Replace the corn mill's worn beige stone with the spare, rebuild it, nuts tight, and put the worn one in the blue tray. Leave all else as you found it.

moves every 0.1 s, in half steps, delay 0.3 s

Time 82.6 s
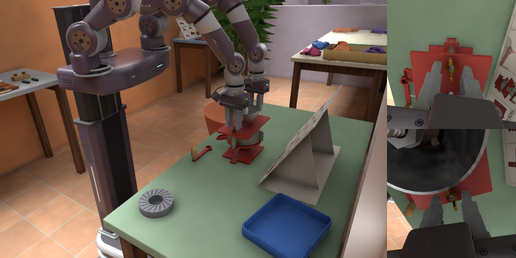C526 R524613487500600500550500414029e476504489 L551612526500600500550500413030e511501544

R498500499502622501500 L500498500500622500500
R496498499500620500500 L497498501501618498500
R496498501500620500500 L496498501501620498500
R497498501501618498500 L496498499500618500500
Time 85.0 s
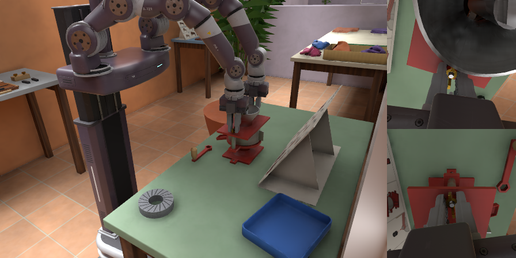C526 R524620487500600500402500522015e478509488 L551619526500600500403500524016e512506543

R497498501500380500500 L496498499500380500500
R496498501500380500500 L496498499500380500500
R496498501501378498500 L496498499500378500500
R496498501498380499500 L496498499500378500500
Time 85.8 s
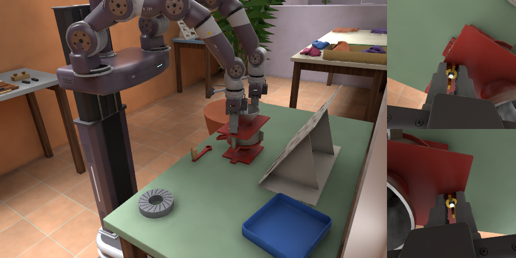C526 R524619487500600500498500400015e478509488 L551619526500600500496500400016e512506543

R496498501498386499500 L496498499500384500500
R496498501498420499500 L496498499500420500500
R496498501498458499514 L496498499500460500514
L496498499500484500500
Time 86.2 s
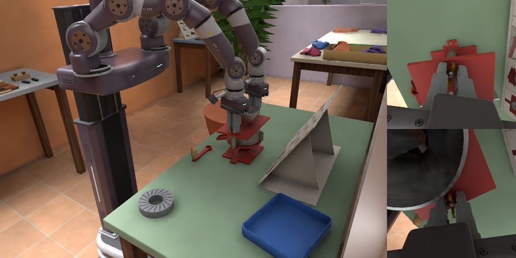C526 R524619487499600501582501443015e478509488 L551619526500600500581500442016e512506544

hold
hold
R499494497500508500500 L498494499500508500500
R498472499500550500500 L498472499500550500500
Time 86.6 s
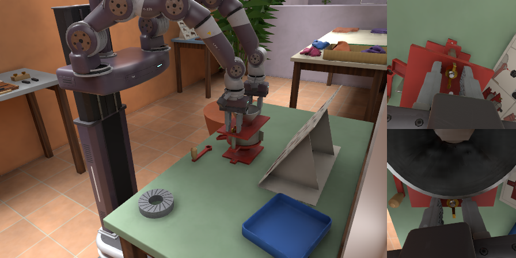C526 R524619487499600500591501459029e478509489 L551619526499600500591500458030e512506543

R498450499501594498500 L498450499500596500500
R496460501503616499500 L496460501501618498500
R496484501502622501500 L496484501500620500500
R498498499501622503500 L498498499500620500500
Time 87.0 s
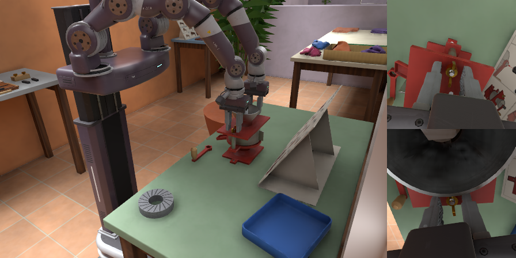C526 R524616487500600500579500438029e477505489 L551615526500600500577500437030e511502544

R501500498502620501500 L501498498500620500500
R500500500500620500500 L500498500500622500500
R497498501500620500500 L497498501500620500500
R496498501501620498500 L496498501500620500500
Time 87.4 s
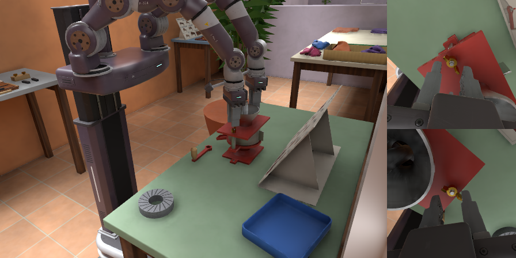C526 R524612487500600500501500400029e476504488 L551612526500600500499500400030e510501544

R496498499501620498500 L496498501501622498500
R498498499502620501500 L498498499501620498500
R498498499502612501500 L498498499503610499500
R498498499500572500500 L498498499502572501500
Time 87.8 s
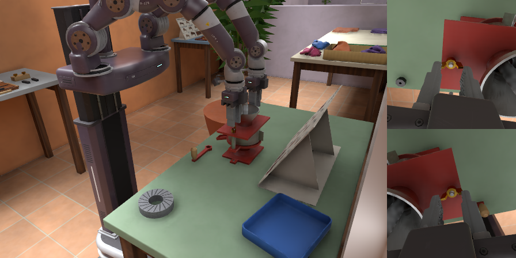C526 R524612487500600500416500446029e476504488 L551612526500600500414500449030e511501544

L497498501500526500500
R497498501501504498500
hold
hold
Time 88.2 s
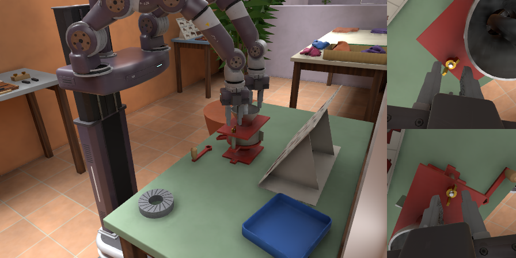C526 R524612487500600500400500497029e476504488 L551612526500600500400500499030e511501544

R498522499500548500500 L498522499500550500500
R498544499500590500500 L498542499500592500500
R498538499500576500500 L498536499500574500500
R498514499500538500471 L498516499500536500471
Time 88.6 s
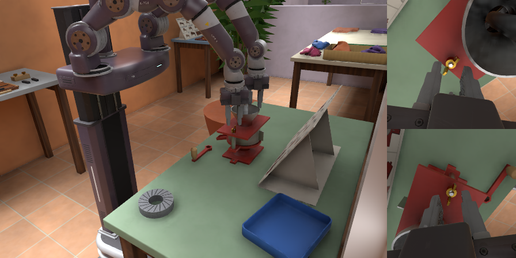C526 R524613487501600500400501501029e477505488 L551612526500600500400500503030e511502544

R496502501500514500500
L498498499499502497500
hold
R498498499501492498500 L496498499501492498500
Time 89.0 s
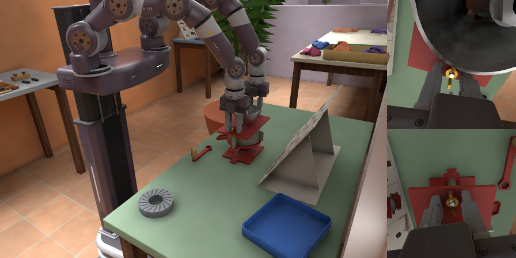C526 R524619487500600500411500546016e478509488 L551619526499600500412499547016e512506543

R498498499501450498500 L496498499501450498500
R498498499500406500500 L496498499499406497500
R498498499500384500500 L496498499498384499500
R498498499499380497500 L496498499500380500500
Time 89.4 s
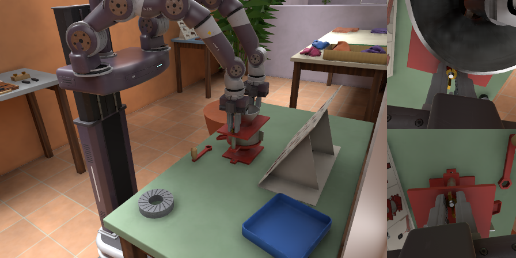C526 R524619487500600500409500541015e478509488 L551619526500600501409499542016e512506543

R498498499498380499500 L496498499500378500500
R498498499500382500500 L496498499500380500500
R498498499500382500500 L496498499500380500500
R498498499498382499500 L496498499500380500500
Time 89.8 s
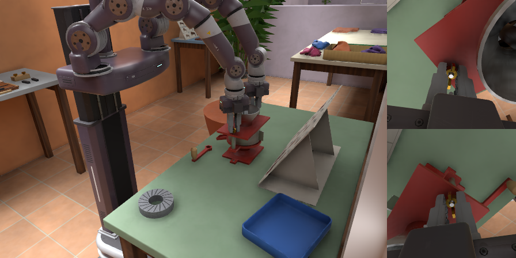C526 R524619487500600500415500448015e478509488 L551619526500600500414500450016e512506543

R497498501500380500500 L496498499500378500500
R497498501500378500500 L496498499500378500500
R497498501498380499500 L496498499500378500500
R497498501498380499500 L496498499500378500500
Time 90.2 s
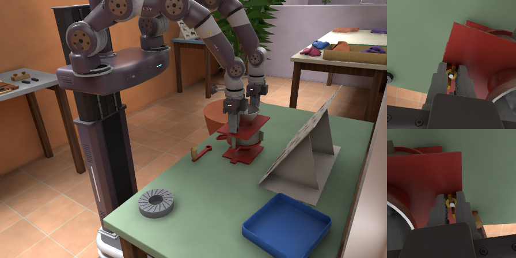C526 R524619487500600500475500403015e478509488 L551619526500600500474500403016e512506543

R497498501498380499500 L496498499500380500500
R497498501498388499500 L496498499500388500500
R497498501501422498500 L496498499500422500500
R497498501501462498514 L496498499500460500514
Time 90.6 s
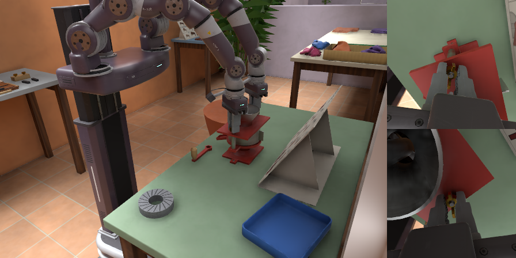C526 R524619487499600500560501420015e478509488 L551619526500600500559500419016e512506544

R497498501498486499500
R496498499 L496498499500496500500
hold
R498494499501510498500 L498492499500508500500
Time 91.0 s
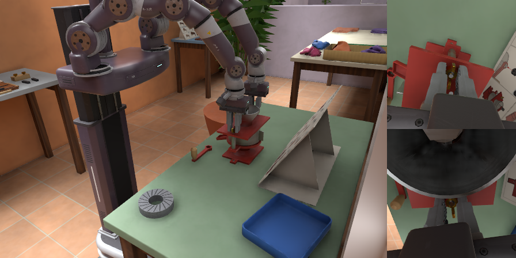C526 R524619487499600500591501458029e478509488 L551619526500600500590500457030e512506543

R498472499501550498500 L498470499500550500500
R496452499502594501500 L498450499500594500500
R496460501502616501500 L496462501500614500500
R496484501502620501500 L496484501500620500500
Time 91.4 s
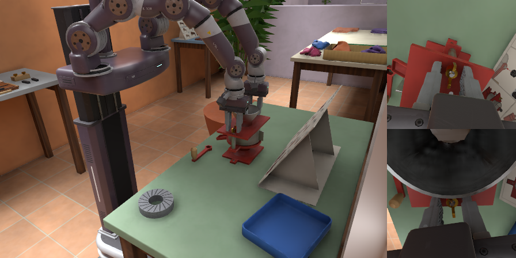C526 R524617487500600500583500445029e477507488 L551616526500600500583500444030e512504544

R498498499500620500500 L498498499500622500500
R501500498500622500500 L500500500500622500500
R500500500502620501500 L500498500500620500500
R497498501502620501500 L497496501501620498500
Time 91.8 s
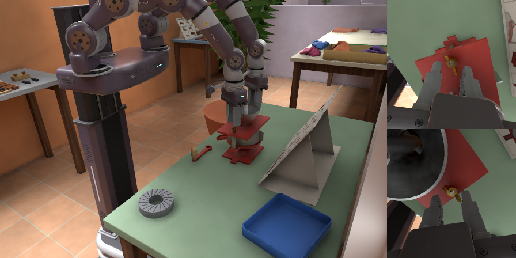C526 R524612487500600500522500402029e476504488 L551611526500600500521500402030e510501544

R496498501500622500500 L496498501501620498500
R496498501501620498500 L496498499500618500500
R496498499501618498500 L498498499502620501500
R498498499502610501500 L498498499501612498500
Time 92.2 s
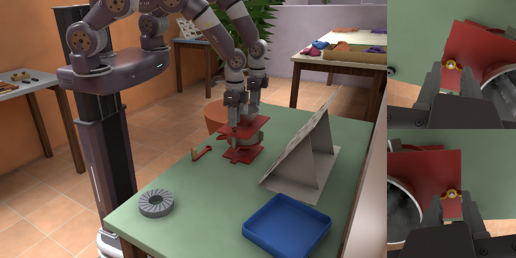C526 R524612487500600500428500430029e476504489 L551612526500600500428500431030e510501544

R498498499502570501500 L498498499500570500500
L497498501500526500500
hold
hold
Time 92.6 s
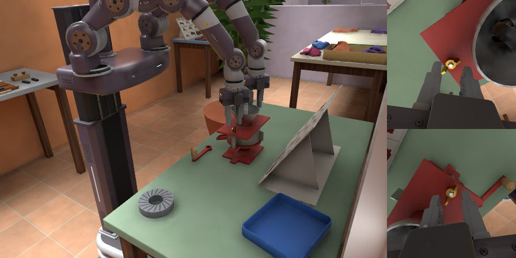C526 R524612487500600500400500493029e476504488 L551612526500600500400500495030e510501544

hold
hold
R500524500500550500500 L498522499500548500500
R499544502500592500500 L498542499500592500500
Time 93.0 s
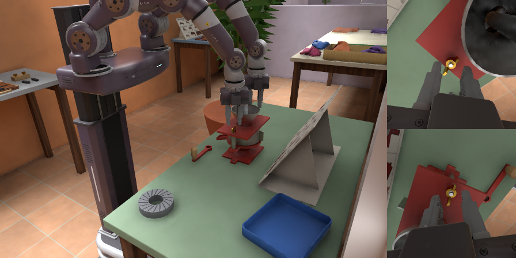C526 R524612487500600500400500498029e476504488 L551612526500600500400500499030e510501544

R497536501500574500500 L498536499500576500500
R498514499499534497471 L498516499501538498471
R496504499499512497500 L496502501501514498500
R496498501 L498498499
